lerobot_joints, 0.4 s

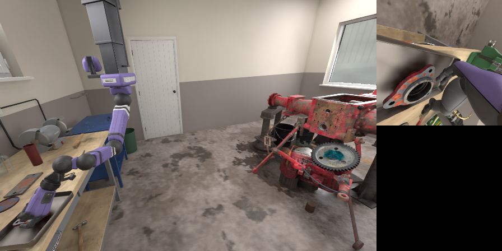R joints -105 44 71 62 -59 -133, 20 694 953, 81 39 -45, -59 60 -55, 44, tips 15 18 122, 23 77 123, 6 77 123, -8 31 78, -18 32 70. Torso joints 234. Base. Camera -738 937 1474, 24 -90 -36, -97 -23 -5
{"j1.pos": -104.9, "j2.pos": 43.5, "j3.pos": 71.0, "j4.pos": 62.3, "j5.pos": -59.4, "j6.pos": -133.5, "grip.pos": 48, "thumb_x.pos": 15.1, "thumb_y.pos": 17.7, "thumb_z.pos": 121.7, "index_x.pos": 23.5, "index_y.pos": 77.0, "index_z.pos": 123.3, "middle_x.pos": 5.9, "middle_y.pos": 77.0, "middle_z.pos": 122.8, "ring_x.pos": -8.2, "ring_y.pos": 31.2, "ring_z.pos": 78.4, "little_x.pos": -18.1, "little_y.pos": 32.0, "little_z.pos": 70.4, "t1.pos": 234.3, "forward.pos": 0.0, "left.pos": 0.0, "turn_left.pos": 0.0}

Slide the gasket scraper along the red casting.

{"j1.pos": -106.2, "j2.pos": 45.1, "j3.pos": 78.1, "j4.pos": 70.3, "j5.pos": -61.2, "j6.pos": -143.2, "grip.pos": 48, "thumb_x.pos": 15.1, "thumb_y.pos": 18.1, "thumb_z.pos": 121.2, "index_x.pos": 23.3, "index_y.pos": 77.1, "index_z.pos": 122.7, "middle_x.pos": 6.0, "middle_y.pos": 76.4, "middle_z.pos": 122.5, "ring_x.pos": -8.2, "ring_y.pos": 31.2, "ring_z.pos": 78.1, "little_x.pos": -17.9, "little_y.pos": 32.1, "little_z.pos": 70.8, "t1.pos": 234.3, "forward.pos": -0.1, "left.pos": -0.1, "turn_left.pos": 0.0}
